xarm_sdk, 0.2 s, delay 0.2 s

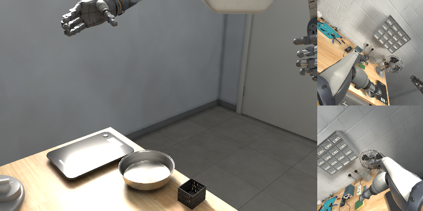R 250 -398 399, 92 22 -32, 24 -97 4, 96, tips 15 -12 123, 21 106 124, 4 106 125, -13 107 122, -28 104 102. L 412 68 374, -26 -94 -22, -97 25 4, 96, tips 15 12 123, 21 -106 124, 4 -106 125, -13 -107 122, -28 -104 102. Camera 1006 -165 506, -91 -7 -40, -8 100 -1
right.set_servo_cartesian([250.0, -398.3, 398.5, 172.3, -71.4, 21.4])
right.set_gripper_position(850)
right.move_thumb(14.9, -12.0, 123.1)
right.move_index(21.1, 105.6, 124.2)
right.move_middle(3.9, 106.3, 125.3)
right.move_ring(-12.5, 106.7, 121.6)
right.move_little(-28.1, 104.3, 102.2)
left.set_servo_cartesian([412.2, 68.3, 374.3, 168.5, -77.1, -93.3])
left.set_gripper_position(850)
left.move_thumb(15.1, 12.0, 123.1)
left.move_index(21.1, -105.6, 124.2)
left.move_middle(4.0, -106.2, 125.3)
left.move_ring(-12.6, -106.9, 121.5)
left.move_little(-28.1, -104.4, 102.2)

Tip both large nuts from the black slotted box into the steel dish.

right.set_servo_cartesian([250.2, -398.2, 353.6, 172.3, -71.4, 21.3])
left.set_servo_cartesian([412.2, 68.4, 329.8, 168.1, -77.2, -93.0])
